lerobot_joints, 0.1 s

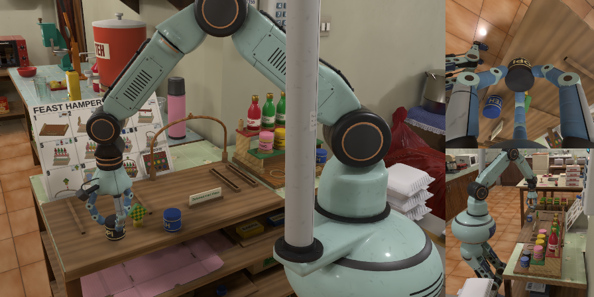R joints -52 40 96 -10 39 61, 312 426 88, 1 1 -100, 100 -3 1, 43, tips 0 -29 147, 25 14 146, -25 15 146. Torso joints 282. Base. Camera -491 666 634, 75 -52 -40, -56 -83 3
{"j1.pos": -52.0, "j2.pos": 40.5, "j3.pos": 96.0, "j4.pos": -9.8, "j5.pos": 38.7, "j6.pos": 60.9, "grip.pos": 30, "thumb_x.pos": 0.0, "thumb_y.pos": -29.5, "thumb_z.pos": 146.6, "index_x.pos": 25.3, "index_y.pos": 14.4, "index_z.pos": 146.3, "middle_x.pos": -25.1, "middle_y.pos": 14.9, "middle_z.pos": 146.4, "t1.pos": 281.7, "forward.pos": 0.0, "left.pos": 0.0, "turn_left.pos": 0.0}

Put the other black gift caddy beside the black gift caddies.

{"j1.pos": -49.1, "j2.pos": 34.4, "j3.pos": 101.6, "j4.pos": -8.6, "j5.pos": 39.1, "j6.pos": 57.2, "grip.pos": 20, "thumb_x.pos": 0.0, "thumb_y.pos": -20.6, "thumb_z.pos": 143.7, "index_x.pos": 14.9, "index_y.pos": 8.1, "index_z.pos": 142.7, "middle_x.pos": -14.3, "middle_y.pos": 7.2, "middle_z.pos": 141.7, "t1.pos": 281.7, "forward.pos": -0.2, "left.pos": 0.2, "turn_left.pos": 0.0}
